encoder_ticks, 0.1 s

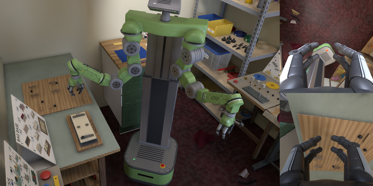R joints 69 -9 45 88 97 164 74, 189 -581 921, -11 -13 -99, 75 -67 1, 25, tips 18 -20 147, 18 21 147, -18 20 147, -18 -20 147. L joints 48 -27 80 64 111 159 -150, 326 471 945, 0 0 -100, 85 -52 0, 40, tips 18 28 147, 18 -28 146, -18 -28 146, -18 28 146. Torso joints 727. Base. Camera 1499 196 2031, -78 -17 -60, -25 97 4
2832,1940,2562,3044,3146,3908,2892,25,18,-20,147,18,21,147,-18,20,147,-18,-20,147,2598,1737,2956,2781,3305,3858,346,40,18,28,147,18,-28,146,-18,-28,146,-18,28,146,727,0,0,2048

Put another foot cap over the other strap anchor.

2889,1950,2567,3024,3121,3923,2911,25,18,-20,147,18,20,147,-18,20,147,-18,-20,147,2598,1737,2956,2781,3305,3858,347,40,18,28,147,18,-28,146,-18,-28,146,-18,28,146,727,0,0,2048
